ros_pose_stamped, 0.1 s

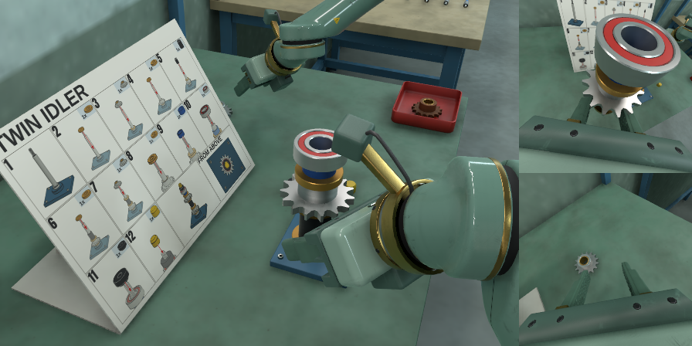R 665 -424 78, 48 -51 -71, -71 -70 1, 58. L 521 197 243, 53 -55 -65, -72 -70 0, 42. Base. Camera 529 591 610, 10 -80 -60, -99 -12 0
right_pose: {position: {x: 0.6652, y: -0.4237, z: 0.0778}, orientation: {x: 0.855, y: -0.356, z: 0.346, w: 0.152}}
right_gripper: {position: 0.0578}
left_pose: {position: {x: 0.5210, y: 0.1968, z: 0.2432}, orientation: {x: 0.836, y: -0.354, z: 0.385, w: 0.163}}
left_gripper: {position: 0.0420}
base: {forward: 0.0000, left: 0.0000, turn_left: 0.000}

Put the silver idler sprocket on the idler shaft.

right_pose: {position: {x: 0.7034, y: -0.4167, z: 0.0674}, orientation: {x: 0.869, y: -0.270, z: 0.395, w: 0.125}}
left_pose: {position: {x: 0.5202, y: 0.1967, z: 0.2450}, orientation: {x: 0.836, y: -0.354, z: 0.387, w: 0.164}}
left_gripper: {position: 0.0322}
base: {forward: 0.0000, left: 0.0002, turn_left: 0.000}
